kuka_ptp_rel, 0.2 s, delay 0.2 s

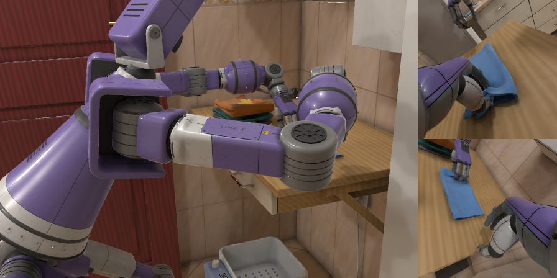R joints 118 40 -71 100 77 -63 13, 594 -49 881, 6 7 -100, 68 73 9, 43, tips 15 18 124, 21 76 125, 4 76 125, -13 76 122. L joints 115 43 -75 48 122 -84 -84, 622 266 796, 1 -11 -99, -8 99 -11, 9, tips 17 -42 119, 20 -63 123, 4 -68 124, -12 -68 122. Torso joints 258. Base. Camera 20 -978 1268, 25 91 -33, 96 -28 -5

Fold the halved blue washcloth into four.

L: PTP_REL {A1 -0.07, A2 -0.10, A3 0.01, A4 0.16, A5 -0.06, A6 0.18, A7 0.17}
L: GRIP(0.0)
L: SET_thumb({thumb_x -0.2, thumb_y -2.3, thumb_z -0.1})
L: SET_index({index_x 0.1, index_y 1.6, index_z -0.6})
L: SET_middle({middle_x 0.0, middle_y 2.4, middle_z 0.3})
L: SET_ring({ring_x 0.0, ring_y 1.6, ring_z -0.1})
